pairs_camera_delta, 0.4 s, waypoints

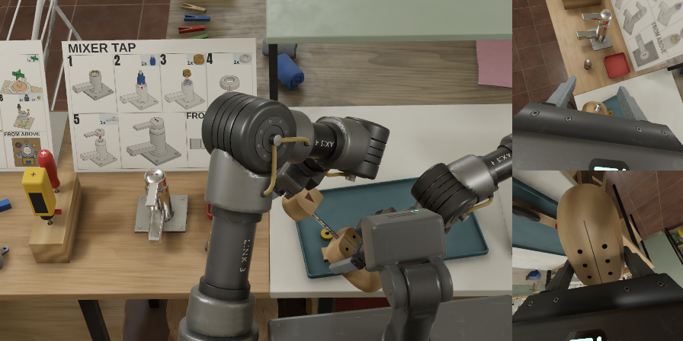R 174 151 1549, -52 29 81, -49 67 -56, 84. L 29 22 1505, -49 33 81, 48 -68 56, 76. Base. Camera 1409, -3 -65 -76

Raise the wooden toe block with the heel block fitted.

R: position x=+26 y=-10 z=+2 rotation rx=+4.4 ry=-6.8 rz=+5.2 grip=-10 | L: position x=-13 y=-16 z=+2 rotation rx=-2.2 ry=+2.7 rz=-0.2 grip=-36 | base forward=+0 left=+0 turn_left=+0.0
